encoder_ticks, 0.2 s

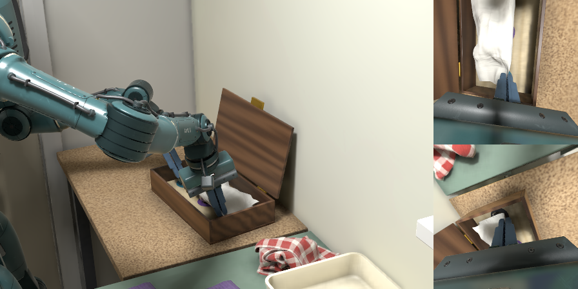R joints 66 36 -97 87 57 -58 -29, 512 -161 53, 26 6 -96, -96 -1 -27, 2. L joints 11 -4 -21 94 6 -81 111, 474 42 52, 35 -24 -90, -93 -3 -36, 2. Torso joints 485. Base. Camera 122 -1456 841, 26 87 -43, 95 -30 -3
2795,2453,944,3040,2697,1390,1722,2,2170,2005,1807,3117,2115,1132,3314,2,485,0,0,2048

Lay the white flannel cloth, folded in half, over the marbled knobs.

2787,2455,941,3040,2695,1397,1723,15,2166,2020,1791,3117,2125,1141,3331,14,485,0,0,2048
